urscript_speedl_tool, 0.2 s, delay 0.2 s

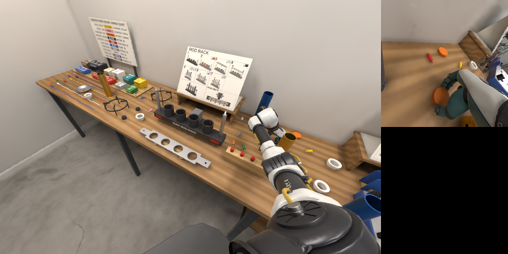R 483 636 547, 0 100 0, 100 0 -4, 45, tips 15 14 125, 24 74 125, 6 74 126, -10 41 66, -21 39 60. Base. Head -28 42. Camera 658, 1 69 72, 100 -1 0

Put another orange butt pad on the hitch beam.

speedl(in_tool([0.000, 0.000, -0.089, 0.00, 0.00, 0.00]), a=5)
rq_move(179)
set_thumb([0.005, 0.009, -0.002])
set_index([-0.004, -0.016, 0.000])
set_middle([0.000, -0.015, -0.002])
set_ring([0.000, 0.000, -0.005])
set_little([0.000, 0.000, 0.000])
set_base([0.000, 0.000, 0.00])
set_head([0.00, 0.00])
